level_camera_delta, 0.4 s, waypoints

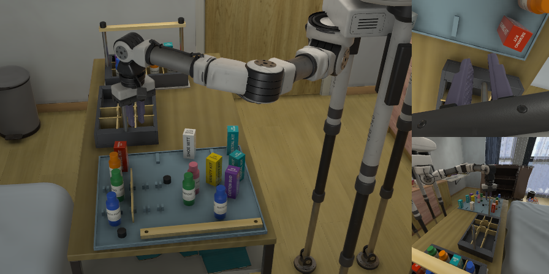R -194 804 1216, 0 100 0, -81 0 -59, 20. Base. Camera 959, 0 58 82, 100 0 0

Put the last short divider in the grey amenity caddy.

R492532397500550500500 B500500500
